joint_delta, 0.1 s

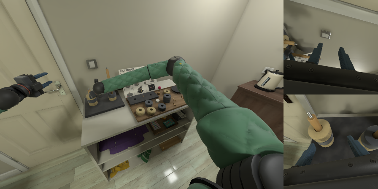R joints 97 24 -109 100 -137 52 78, 899 76 1001, 70 26 -67, 35 -94 0, 86. L joints 61 67 -57 120 16 -25 -25, 839 297 1223, 90 -43 0, 0 0 100, 44. Torso joints 688. Base. Head -22 34. Camera 146 -28 1466, 76 -31 -57, -38 -93 1

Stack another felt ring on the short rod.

R512556486546495489494500 L503500498499504500498500 T496 B500500500 E501500
